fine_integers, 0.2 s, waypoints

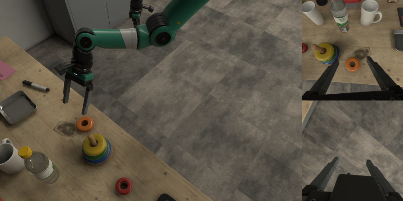R 373 -234 837, 1 0 -100, 0 -100 0, 80. L 462 468 1041, 21 48 -85, 91 -41 0, 80. Base. Camera 125 891 1719, 9 -58 -81, -99 -15 0
37315,-23449,83716,31405,0,165,8000,46169,46846,104116,-23260,-15035,-6536,8000,0,0,0

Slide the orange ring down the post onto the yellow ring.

37304,-23413,80895,31403,-1,165,8000,46166,46847,100908,-23261,-15033,-6534,8000,10,-12,-2
